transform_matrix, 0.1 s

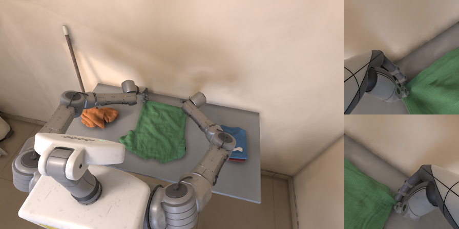R 818 -175 28, -7 13 -99, 99 8 -6, 3, tips 17 42 134, 24 61 135, 7 61 135, -11 61 131. L 824 128 29, -6 -13 -99, -99 10 5, 0, tips 17 -43 135, 26 -58 136, 6 -56 135, -11 -56 132. Base. Camera -73 -248 1104, 60 13 -79, 22 -98 1
right matrix: -0.073 0.995 -0.073 0.818 0.988 0.082 0.131 -0.175 0.136 -0.062 -0.989 0.028; gripper: 0.003; thumb: 0.017 0.042 0.134; index: 0.024 0.061 0.135; middle: 0.007 0.061 0.135; ring: -0.011 0.061 0.131
left matrix: -0.087 -0.994 -0.062 0.824 -0.987 0.095 -0.132 0.128 0.137 0.050 -0.989 0.029; gripper: 0.000; thumb: 0.017 -0.043 0.135; index: 0.026 -0.058 0.136; middle: 0.006 -0.056 0.135; ring: -0.011 -0.056 0.132
base: 0.000 0.000 0.000

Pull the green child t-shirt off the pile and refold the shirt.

right matrix: -0.077 0.996 -0.047 0.830 0.987 0.082 0.135 -0.182 0.138 -0.036 -0.990 0.030; gripper: 0.011; thumb: 0.016 0.036 0.135; index: 0.025 0.064 0.135; middle: 0.007 0.063 0.135; ring: -0.011 0.064 0.131
left matrix: -0.090 -0.995 -0.045 0.836 -0.986 0.096 -0.136 0.130 0.139 0.032 -0.990 0.032; thumb: 0.017 -0.041 0.134; index: 0.025 -0.059 0.134; middle: 0.007 -0.061 0.135; ring: -0.011 -0.060 0.132
